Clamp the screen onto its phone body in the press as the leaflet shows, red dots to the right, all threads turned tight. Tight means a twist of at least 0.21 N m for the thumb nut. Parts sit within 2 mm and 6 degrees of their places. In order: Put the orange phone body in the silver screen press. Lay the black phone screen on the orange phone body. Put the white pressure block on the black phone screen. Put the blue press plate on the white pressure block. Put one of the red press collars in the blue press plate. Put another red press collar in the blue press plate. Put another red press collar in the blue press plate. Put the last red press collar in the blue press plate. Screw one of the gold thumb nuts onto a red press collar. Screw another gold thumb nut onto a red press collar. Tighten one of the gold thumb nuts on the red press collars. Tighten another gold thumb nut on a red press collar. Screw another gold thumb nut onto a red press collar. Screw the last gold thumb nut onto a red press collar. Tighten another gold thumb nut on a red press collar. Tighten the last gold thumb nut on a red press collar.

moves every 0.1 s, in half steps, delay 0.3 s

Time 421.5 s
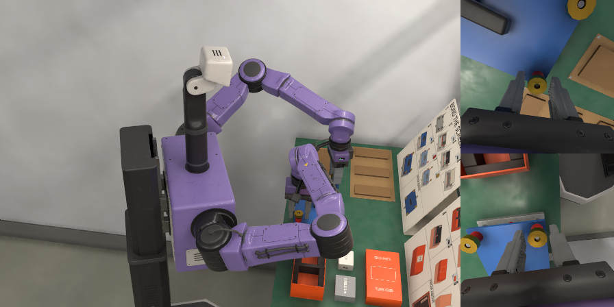C536 R558816601500600500401500512038e566756517 L592816647500600500493500600038e524744692

R500498500500376500500 L500500500500376500500
R500500500500372500500 L500500500499372501500
R500500500500370500500 L500500500499370501500
R500500500500368500500 L500500500500370500500
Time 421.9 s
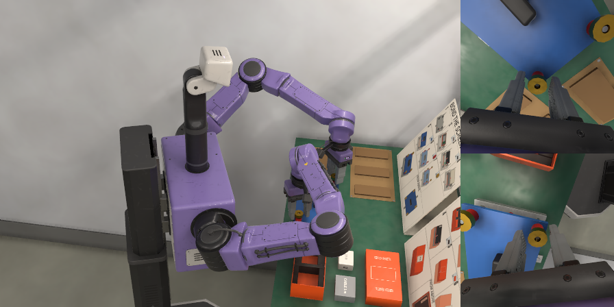C536 R558816601500600500406500466038e565755517 L592816647500600500449500586038e524743692

R499500499500368500500 L500498500500370500500
R499500499501370499500 L500498500500370500500
R499500499501370499500 L500500500500368500500
R500500500500370500500 L500500500500368500500
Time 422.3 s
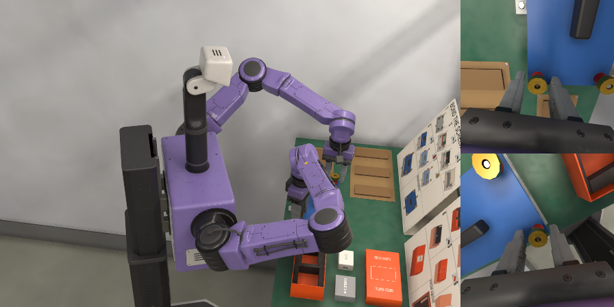C536 R558816601500600500459500409038e564752518 L592816647500600500403500524038e524742692

R501500499500370500500 L500500500500370500500e497490494
R500498500500370500500 L500500500500370500500
R500498500500370500500 L500500500500370500500
R500498500500370500500 L499498499500370500500
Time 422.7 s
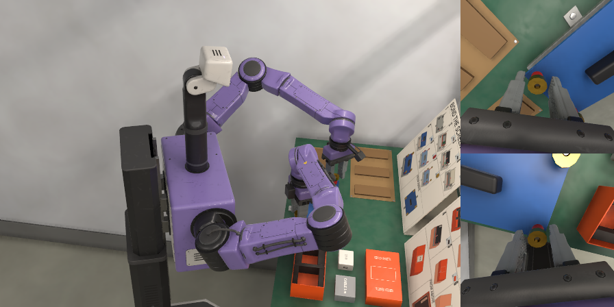C536 R558816600500600500538500407038e563750517 L592816647500600500416500445038e524742691

R500500500500370500500 L500498500500370500500
R500500500500368500500 L500500500501368501500
R500500500500368500500 L500500500501368501500
R500500500500370500500 L500500500500370500500
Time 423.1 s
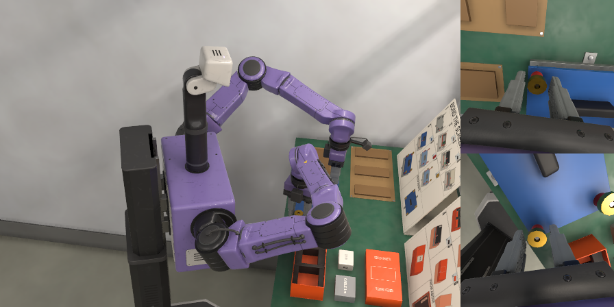C536 R558816600500600500593500463038e563748518 L592816647500600500482500402038e524740690

R500500500500370500500 L500498500500370500500
R500500500500370500500 L500498500500370500500
R500500500500370500500 L500500500500370500500
R500498500500370500500 L500500500500370500500e498488489
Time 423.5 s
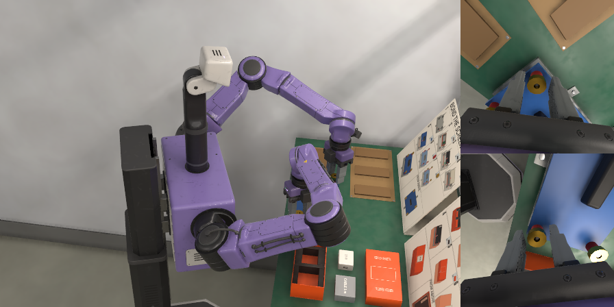C536 R558816600500600500590500543038e562747518 L592816647500600500559500419038e524740690

R500498500500374500500 L499500499500374500500
R500498500500382500500 L499500499500384500500
R499500499500410500500 L500498500500410500500
R500500500500450500500 L500500500500448500500
